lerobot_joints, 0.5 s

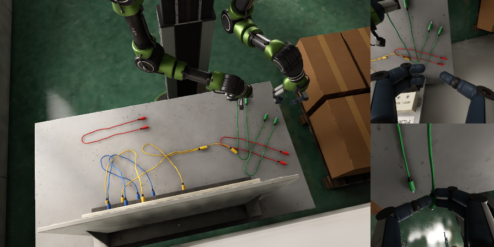R joints -62 -1 88 26 -54 158, 217 190 906, -22 4 -97, -18 -98 0, 4, tips 0 -9 126, 12 11 129, -12 11 131. L joints 14 -21 140 -25 -85 -124, 371 318 1102, 24 -10 -97, 34 94 -1, 25, tips 0 22 129, 12 -20 130, -12 -20 130. Torso joints 807. Base. Camera 800 -183 2153, -37 7 -93, 19 98 0
{"right_j1.pos": -62.4, "right_j2.pos": -0.6, "right_j3.pos": 88.5, "right_j4.pos": 26.3, "right_j5.pos": -53.8, "right_j6.pos": 158.1, "right_grip.pos": 3, "right_thumb_x.pos": 0.0, "right_thumb_y.pos": -9.5, "right_thumb_z.pos": 125.9, "right_index_x.pos": 11.5, "right_index_y.pos": 11.4, "right_index_z.pos": 129.5, "right_middle_x.pos": -11.5, "right_middle_y.pos": 11.4, "right_middle_z.pos": 130.9, "left_j1.pos": 13.7, "left_j2.pos": -21.1, "left_j3.pos": 140.1, "left_j4.pos": -24.9, "left_j5.pos": -84.6, "left_j6.pos": -123.7, "left_grip.pos": 20, "left_thumb_x.pos": 0.0, "left_thumb_y.pos": 21.7, "left_thumb_z.pos": 129.2, "left_index_x.pos": 11.5, "left_index_y.pos": -20.4, "left_index_z.pos": 130.3, "left_middle_x.pos": -11.5, "left_middle_y.pos": -20.1, "left_middle_z.pos": 130.5, "t1.pos": 807.0, "forward.pos": 0.0, "left.pos": 0.0, "turn_left.pos": 0.0}

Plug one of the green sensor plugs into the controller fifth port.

{"right_j1.pos": -58.2, "right_j2.pos": 2.8, "right_j3.pos": 99.4, "right_j4.pos": 35.7, "right_j5.pos": -79.9, "right_j6.pos": 140.7, "right_grip.pos": 0, "right_thumb_x.pos": 0.0, "right_thumb_y.pos": 5.4, "right_thumb_z.pos": 116.0, "right_index_x.pos": 11.5, "right_index_y.pos": -1.6, "right_index_z.pos": 121.6, "right_middle_x.pos": -11.5, "right_middle_y.pos": -4.6, "right_middle_z.pos": 120.9, "left_j1.pos": 13.6, "left_j2.pos": -21.1, "left_j3.pos": 140.1, "left_j4.pos": -25.0, "left_j5.pos": -84.6, "left_j6.pos": -123.6, "left_grip.pos": 20, "left_thumb_x.pos": 0.0, "left_thumb_y.pos": 22.4, "left_thumb_z.pos": 129.7, "left_index_x.pos": 11.5, "left_index_y.pos": -21.1, "left_index_z.pos": 130.5, "left_middle_x.pos": -11.5, "left_middle_y.pos": -20.5, "left_middle_z.pos": 130.7, "t1.pos": 807.0, "forward.pos": -0.1, "left.pos": 0.2, "turn_left.pos": 0.0}
